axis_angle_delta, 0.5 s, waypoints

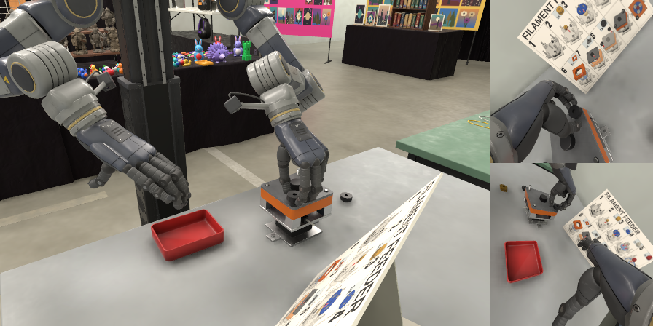R 439 -220 167, 0 0 -100, 73 68 0, 96, tips 15 -36 106, 21 130 107, 4 131 108, -13 131 105, -30 124 85. L 527 51 128, 0 0 -100, -100 -1 0, 29, tips 15 -21 124, 24 -66 126, 6 -63 126, -10 -40 66, -21 -39 59. Base. Camera 955 -346 472, -75 49 -44, 55 84 0

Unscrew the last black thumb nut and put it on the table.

right position: 0.0 0.0 0.0; thumb: 0.0 0.0 0.0; index: 0.0 0.0 0.0; middle: 0.0 0.0 0.0; ring: 0.0 0.0 0.0; little: 0.0 0.1 -0.2
left position: -0.1 0.0 0.4; rotation: -0.01 -0.01 1.00 28.4; gripper: 0.5; thumb: 0.3 -2.9 -0.8; index: -0.3 1.7 -0.5; middle: -0.1 1.4 -0.6; ring: 0.0 0.0 -0.4; little: 0.1 -0.1 -0.4
base: 0.0 0.0 0.0
